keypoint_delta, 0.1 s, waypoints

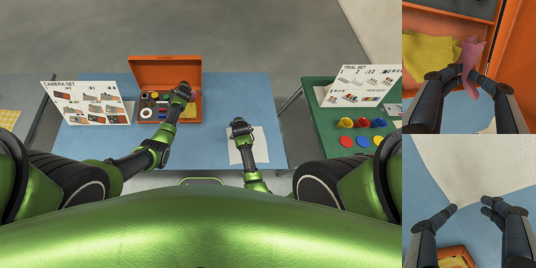R 204 881 353, 0 100 5, -24 5 -97, 43, tips 0 -31 146, 12 30 146, -12 29 147. L -97 849 604, 1 95 31, -4 -31 95, 0, tips 0 7 142, 12 -9 145, -12 -9 145. Base. Head 0 69. Camera 953, 0 93 36, 100 0 0

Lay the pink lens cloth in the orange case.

R501500501498501496501501504t500500500i500500500m500499500 L500517474500498504500498504t500493497i500506498m500506498 B500499500 E500499
